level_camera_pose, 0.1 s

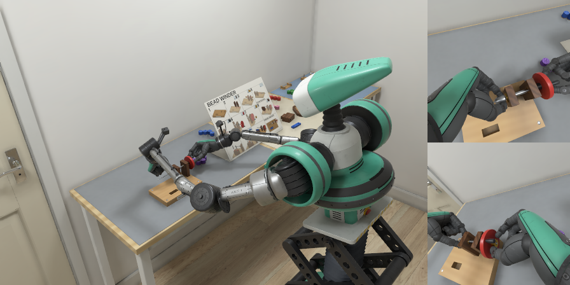R -154 893 1422, -61 46 -64, -69 8 72, 10, tips 14 29 124, 16 64 125, 6 44 67, -10 41 59, -22 40 54. L -239 895 1338, 57 81 14, 65 -34 -68, 3, tips 15 -34 124, 16 -58 126, 7 -45 63, -10 -43 55, -22 -42 51. Base. Camera 1773, -3 50 87, 100 6 0
R462723606439546436431508572010t500500500i500500500m500500500r500500500l500500500 L440724585557581514565466432003t500500500i500500500m500500500r500500500l500500500 B500500500

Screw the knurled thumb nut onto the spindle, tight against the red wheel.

R462723605422541452437457565011t501500500i499501500m500499507r500500507l501499506 L440724585557581514565466432000t502479492i504522491
